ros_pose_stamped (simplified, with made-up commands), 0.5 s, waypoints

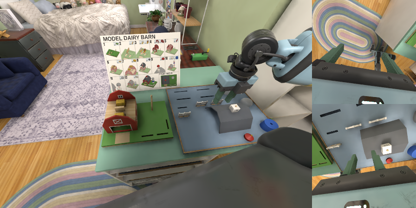R 406 -375 139, 0 1 -100, -17 -98 -1, 42. L 403 397 205, 0 0 -100, 0 -100 0, 110. Base. Head -18 50. Camera 197 -24 479, 61 -20 -77, -31 -95 0
right_pose: {position: {x: 0.4060, y: -0.3751, z: 0.1392}, orientation: {x: -0.996, y: 0.087, z: 0.001, w: 0.003}}
right_gripper: {position: 0.0417}
left_pose: {position: {x: 0.4033, y: 0.3971, z: 0.2054}, orientation: {x: 1.000, y: 0.000, z: 0.000, w: 0.001}}
left_gripper: {position: 0.1100}
base: {forward: 0.0000, left: 0.0000, turn_left: 0.000}
head: {pan: -0.314, tilt: 0.872}

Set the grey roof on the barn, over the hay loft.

right_pose: {position: {x: 0.3782, y: -0.4457, z: 0.1289}, orientation: {x: -0.997, y: 0.083, z: 0.001, w: 0.003}}
left_pose: {position: {x: 0.4033, y: 0.3973, z: 0.2052}, orientation: {x: 1.000, y: 0.000, z: 0.000, w: 0.001}}
base: {forward: -0.0001, left: -0.0001, turn_left: 0.000}
